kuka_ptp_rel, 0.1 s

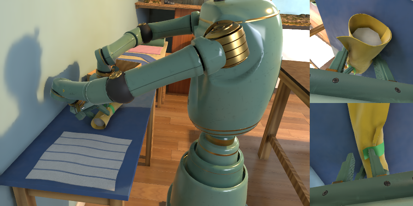R joints 86 8 -95 79 101 -96 16, 522 0 63, 9 -2 -100, -99 6 -10, 30. L joints 74 14 -81 47 146 -105 -25, 510 62 36, -49 -50 -72, 84 -5 -54, 49. Torso joints 265. Base. Camera 212 940 555, 8 -89 -44, -99 -12 6

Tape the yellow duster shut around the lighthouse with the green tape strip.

R: PTP_REL {A1 -0.27, A2 -1.10, A3 0.83, A4 -3.83, A5 2.95, A6 -1.07, A7 -2.66}
R: GRIP(29.5)
L: PTP_REL {A1 -0.01, A2 -0.02, A3 0.01, A4 -0.07, A5 0.02, A6 -0.03, A7 -0.04}
L: GRIP(40.6)
